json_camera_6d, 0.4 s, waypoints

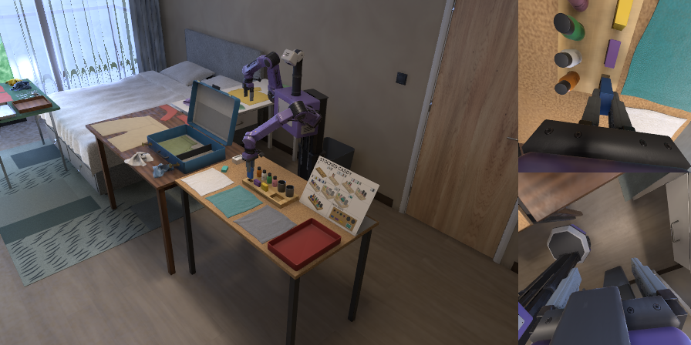R -81 -584 3130, -1 86 51, -44 -46 77, 94. L -55 -21 2524, -1 86 51, -74 34 -58, 19. Base. Camera 2207, 1 -86 -51
{"right": {"position": [-0.081, -0.584, 3.130], "rotation": [-0.897, 0.220, -0.383, -0.441, -0.460, 0.770], "gripper": 0.094}, "left": {"position": [-0.055, -0.021, 2.524], "rotation": [0.672, 0.387, -0.631, -0.740, 0.339, -0.581], "gripper": 0.019}, "base": [0.000, 0.000, 0.000]}

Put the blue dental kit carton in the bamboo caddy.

{"right": {"position": [-0.082, -0.584, 3.130], "rotation": [-0.897, 0.219, -0.383, -0.441, -0.461, 0.770], "gripper": 0.094}, "left": {"position": [-0.054, -0.006, 2.533], "rotation": [0.651, 0.396, -0.647, -0.759, 0.328, -0.563], "gripper": 0.018}, "base": [0.000, 0.000, 0.000]}
